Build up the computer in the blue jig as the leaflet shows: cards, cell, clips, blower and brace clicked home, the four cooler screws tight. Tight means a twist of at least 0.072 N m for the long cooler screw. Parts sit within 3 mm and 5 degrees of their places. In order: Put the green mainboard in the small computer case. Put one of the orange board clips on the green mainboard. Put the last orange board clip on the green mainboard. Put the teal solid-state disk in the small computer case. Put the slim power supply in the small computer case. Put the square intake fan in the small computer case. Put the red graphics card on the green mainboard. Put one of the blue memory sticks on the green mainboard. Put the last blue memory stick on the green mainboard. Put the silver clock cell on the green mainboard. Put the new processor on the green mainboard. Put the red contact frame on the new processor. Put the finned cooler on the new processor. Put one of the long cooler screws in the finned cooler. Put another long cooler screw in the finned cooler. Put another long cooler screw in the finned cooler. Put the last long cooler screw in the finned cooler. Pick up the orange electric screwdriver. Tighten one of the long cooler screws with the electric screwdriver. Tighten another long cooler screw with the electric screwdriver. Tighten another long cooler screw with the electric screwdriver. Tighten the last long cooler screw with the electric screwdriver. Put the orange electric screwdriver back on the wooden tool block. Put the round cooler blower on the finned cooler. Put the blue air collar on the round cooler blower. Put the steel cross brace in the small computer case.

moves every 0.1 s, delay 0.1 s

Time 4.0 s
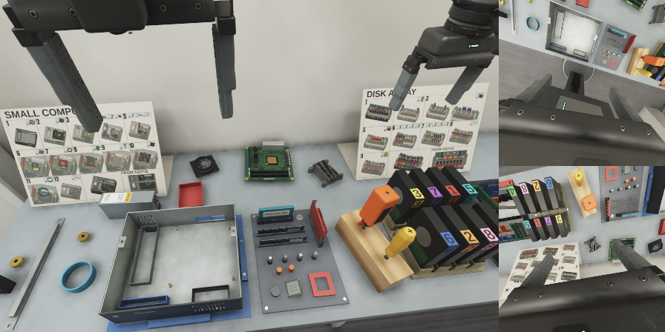C547 R584563349500600500402500480110e611486294 L480532298500600500598500520100e420462266 E497547

R483527464500473500500 L465538512500474500463
R483526464500473500500e514506493 L464539512500473500500
R485522469499477501500 L464538512500473500500
R489517475499482501500e509508500 L464538511500473500500
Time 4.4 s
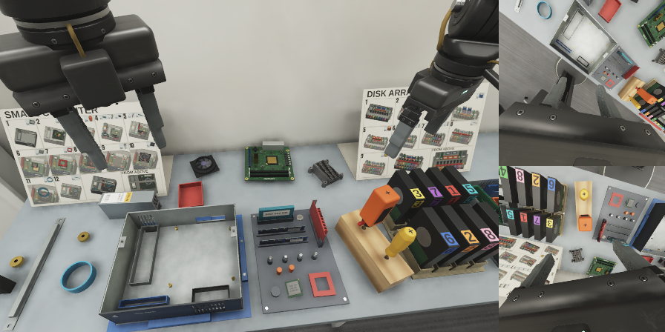C547 R577574334501600501417501444110e619489290 L466548303500600500583500556056e407470276 E497547

R493511485500489500500e508510504 L464538512500473500500
R496506493500494500500e505508504 L465539512500474500500
Re502505503 L465539512500474501500
R500500499 L465538512501474501500
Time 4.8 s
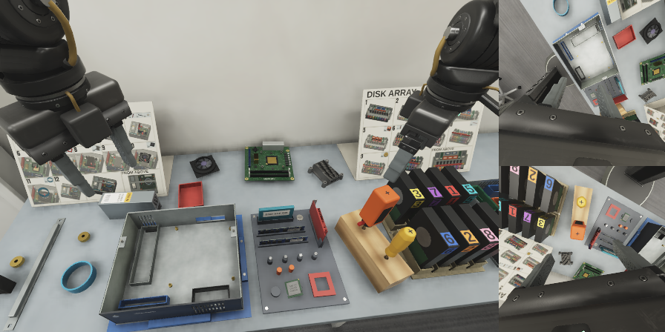C547 R574579329500600501426501432110e622493291 L450565308501600499555500584056e394480282 E497547

L465538512501473500500e476524507
L465538511500473500500
L464538511500474500500
L465538512501474500500
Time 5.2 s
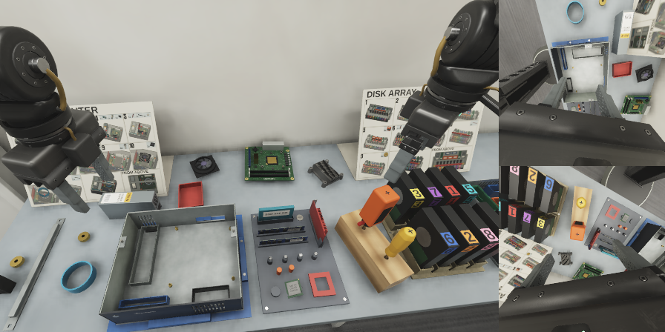C547 R574578329500600500426500432110e622493291 L436582313500600499518501598056e384491286 E497547

L464539513501473501500
L465538512500474501500
L465538512500473500500e480529500
L465538512501473500500e478533498
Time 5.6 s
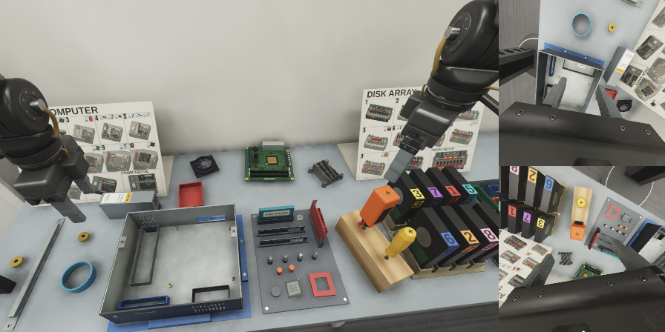C547 R574578329500600500426500432110e622493291 L419600319500600499474501597056e371507288 E497547

L464539512501474500500e478539498
L465538512500474500500
L465538512500474500500
L467536512501475501500e486531496
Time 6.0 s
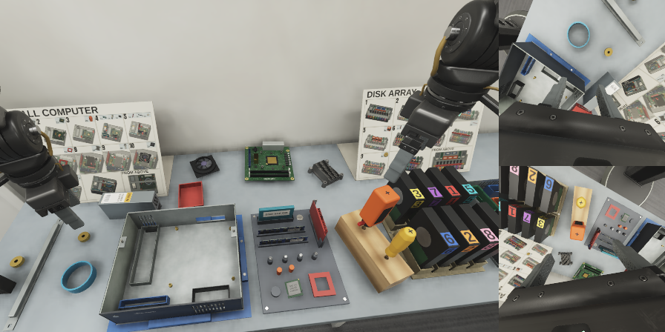C547 R574578329500600500426500432110e622493291 L405615324501600499443501582056e365519287 E497547

L472531510501478501500e488531496
L477525508501482500500
L486515505501489500500
L493507503500494500500
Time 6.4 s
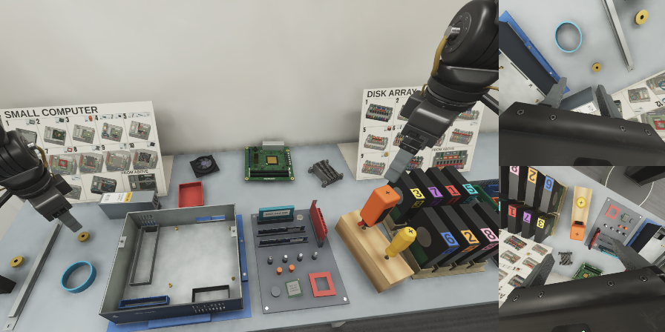C547 R574578329500600500426500432110e622493291 L394628328500600500421500561056e359531285 E497547

L498503501
L500500501
hold
hold
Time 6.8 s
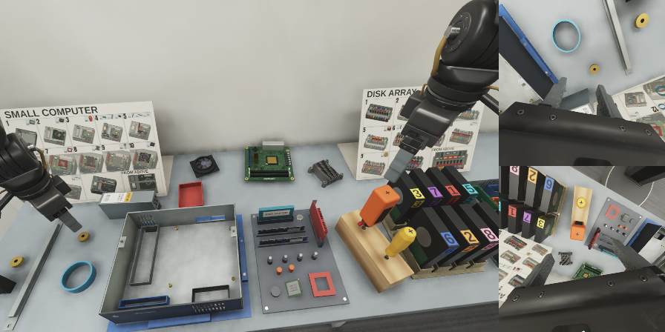C547 R574578329500600500426500432110e622493291 L393629328500600500419500559056e359533285 E497547

hold
B500500495
B500500486
B500500475
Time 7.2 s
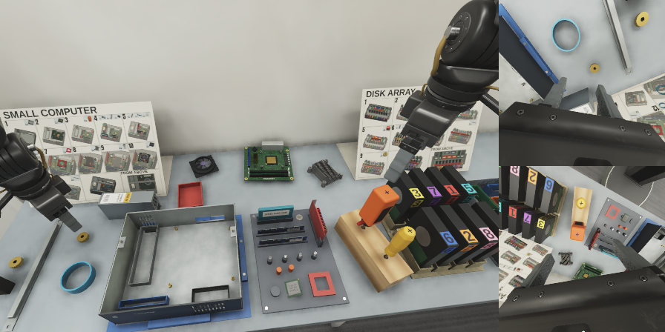C547 R574578329500600500426500432110e622493292 L393629328500600500419500559056e359533285 E497547

R502501500 L502500501 B500500464
B500500455
R502500499 B500500447
L501499500 B500500441
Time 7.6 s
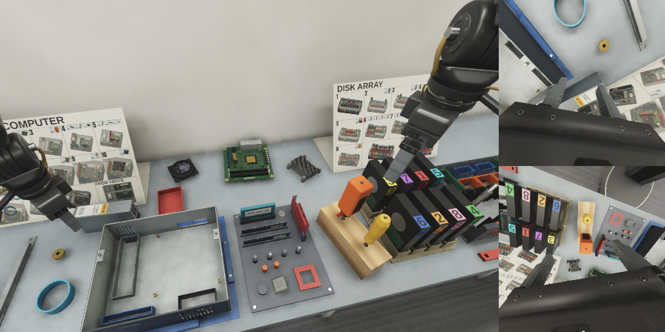C547 R574579329500600500426500432110e621493293 L393629328500600500419500559056e358533283 E497547

B500500434
B500500427
L501500500 B500500423
B500500422
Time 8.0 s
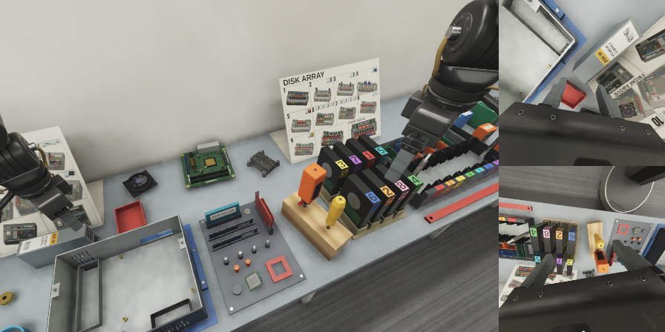C547 R575578328500600500426500432110e622493291 L393629329500600500419500559056e359533286 E497547

R501500499 B500500420
B500500419
B500500419
B500500422
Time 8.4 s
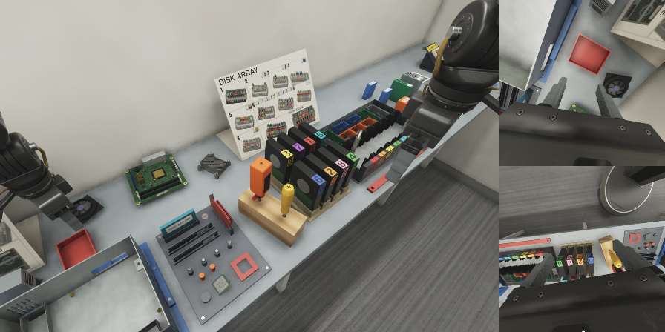C547 R575578328500600500426500432110e620494294 L393629329500600500419500559056e357533281 E497547

B500500425
R500500500 B500500432
B500500437
B500500445
